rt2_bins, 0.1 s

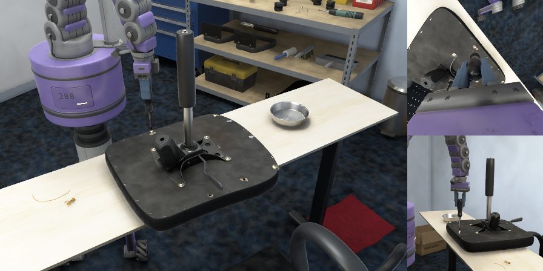R 335 298 224, -1 0 -100, -100 8 1, 29. Base. Camera 1474 411 826, -82 5 -57, 7 100 -1

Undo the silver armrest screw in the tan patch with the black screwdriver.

0 127 128 128 127 128 84 255 128 128 128
